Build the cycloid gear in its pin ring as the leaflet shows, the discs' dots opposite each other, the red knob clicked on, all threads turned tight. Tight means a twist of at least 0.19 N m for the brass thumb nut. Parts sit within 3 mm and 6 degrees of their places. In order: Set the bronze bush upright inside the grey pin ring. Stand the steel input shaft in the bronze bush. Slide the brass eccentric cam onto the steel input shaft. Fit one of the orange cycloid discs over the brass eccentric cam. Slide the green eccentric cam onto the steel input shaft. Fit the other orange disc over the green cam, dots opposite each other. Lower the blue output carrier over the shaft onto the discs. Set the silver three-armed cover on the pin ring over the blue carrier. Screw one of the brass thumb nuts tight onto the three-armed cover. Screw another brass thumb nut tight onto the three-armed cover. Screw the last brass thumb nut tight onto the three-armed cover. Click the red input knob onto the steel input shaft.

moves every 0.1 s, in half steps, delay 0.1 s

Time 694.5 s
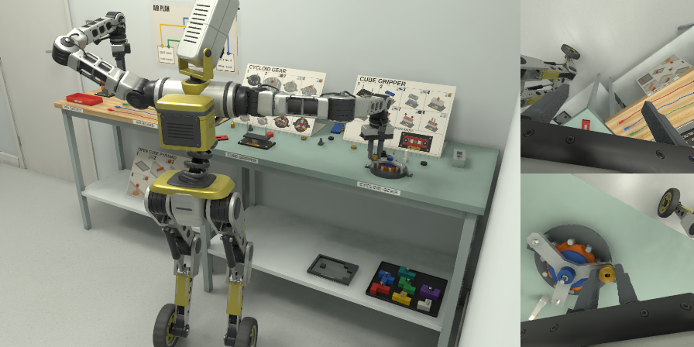C526 R608682657500600500400500497024e563614602 L356619736500600500483500598110e327582673

R500500500500526500500
hold
hold
R500500500500500500510
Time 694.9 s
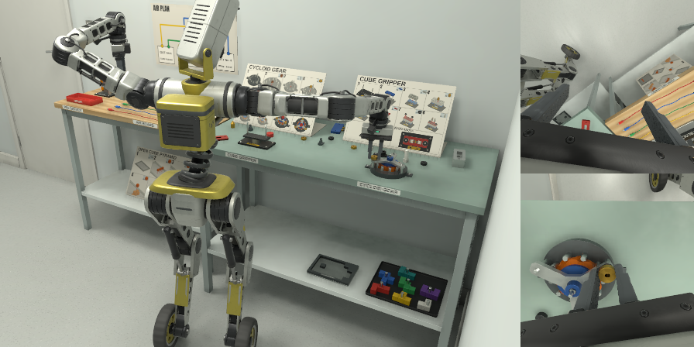C526 R608682657500600500404500527024e563614602 L356619736500600500483500598110e327582673

R500500500500500500509
hold
hold
R500500500500492500500e502508502
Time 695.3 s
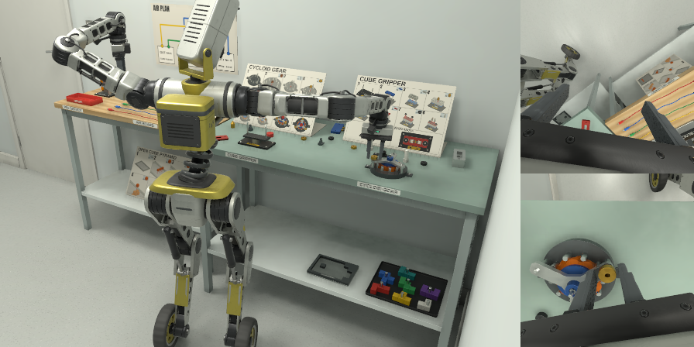C526 R608682657500600500404500528033e563614602 L356619736500600500483500598110e327582673

R500500500500452500500e500508498
R500500502500410500500
R500500500500388500500
R500500500500384500500e500502500
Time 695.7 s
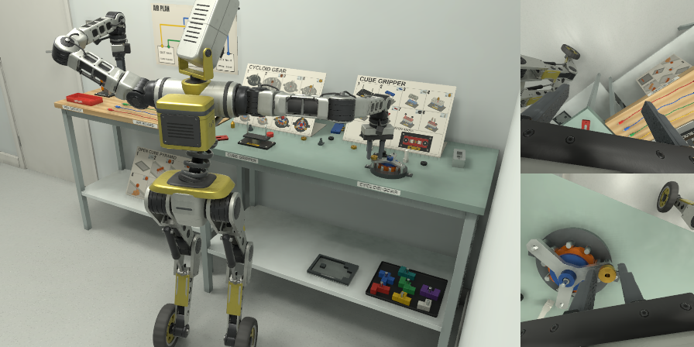C526 R608682657500600500401500484033e563615602 L356619736500600500483500598110e327582673

R500500500500382500500
R500500500500382500500
R500500500500382500500e500504498
R500500500500382500500
